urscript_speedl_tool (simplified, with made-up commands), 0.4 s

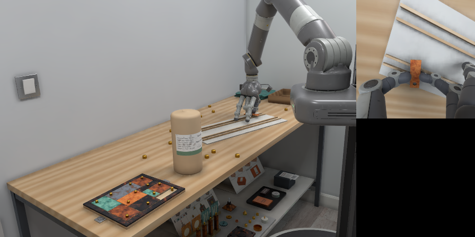R 353 487 1675, 0 100 1, -59 1 -81, 17, tips 0 -22 158, 30 114 165, 0 18 161, -30 115 165. Base. Camera 510, -2 28 96, 100 5 0

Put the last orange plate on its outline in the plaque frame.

speedl(in_tool([-0.001, 0.002, -0.114, 0.00, 0.00, 0.00]), a=5)
rq_move(252)
set_thumb([0.000, 0.000, 0.000])
set_index([0.000, -0.002, 0.003])
set_middle([0.000, 0.000, 0.000])
set_ring([0.000, 0.000, 0.000])
set_base([0.000, 0.000, 0.000])
